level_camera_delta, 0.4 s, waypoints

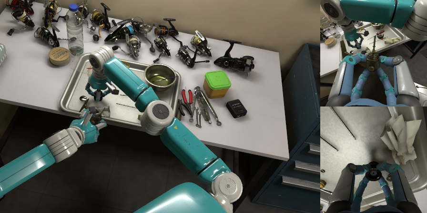R -105 1069 924, -6 100 7, -100 -6 -3, 22, tips 0 -17 122, 18 0 122, 0 19 122, -19 0 122. L -88 924 673, 33 54 78, 89 -46 -5, 28, tips 0 23 123, 25 0 123, 0 -19 122, -17 0 121. Camera 1097, 10 77 64, 99 -13 0

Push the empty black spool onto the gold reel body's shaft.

R504479495500500500485t500513493i481500489m500480488r521500487 L500500500500500500485t501480489i471501484m507516492r508501496
